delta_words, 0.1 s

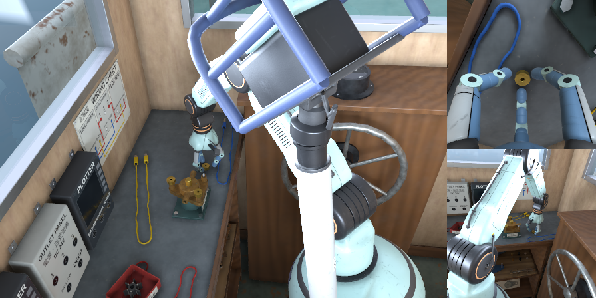R -114 984 1058, -1 100 -1, -100 -1 0, 37, tips 0 -27 146, 23 13 146, -23 13 146. Base. Camera 1010, -4 66 75, 100 5 0

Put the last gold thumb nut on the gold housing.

R down 8 tipaway 0 close 8t500506500i496498500m504498500 B500500500
